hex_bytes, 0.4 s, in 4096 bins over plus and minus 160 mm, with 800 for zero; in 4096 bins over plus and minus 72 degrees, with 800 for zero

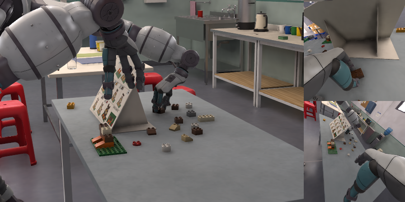R -85 260 1311, 1 100 0, 43 0 90, 119, tips 21 -14 152, 30 130 154, 6 130 155. L 28 530 2196, -20 96 17, 65 0 76, 17, tips 22 -32 152, 23 -83 154, 9 -54 92. Base. Camera 554, 0 22 98, 100 2 0

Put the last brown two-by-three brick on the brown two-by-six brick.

8008008008008008000008008008008008008008008008007FB80380D800800800FFF8107857F58188977EB800800800800800800
